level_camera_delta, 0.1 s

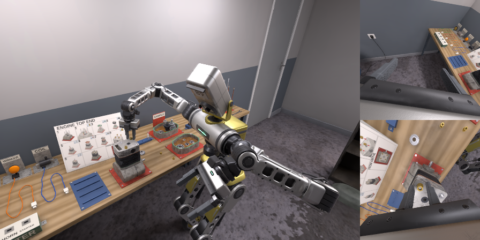R -277 659 989, 0 100 0, 99 0 -17, 30. L 36 472 395, -79 58 -22, -27 -1 96, 110. Base. Camera 893, 2 47 88, 100 -4 0

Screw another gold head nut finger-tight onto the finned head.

R500495500500500500500 L500500500 B500500500
